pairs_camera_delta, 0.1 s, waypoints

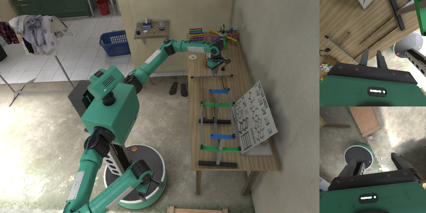R -57 411 1098, 11 65 75, -31 74 -60, 110. L 384 -231 1532, 11 66 74, -78 52 -35, 25. Base. Camera 1340, -11 -65 -75

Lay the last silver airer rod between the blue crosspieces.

R: position x=+0 y=+0 z=+0 | L: position x=-8 y=-22 z=+100 rotation rx=-1.3 ry=-9.8 rz=-10.7 | base forward=+0 left=+0 turn_left=+0.0
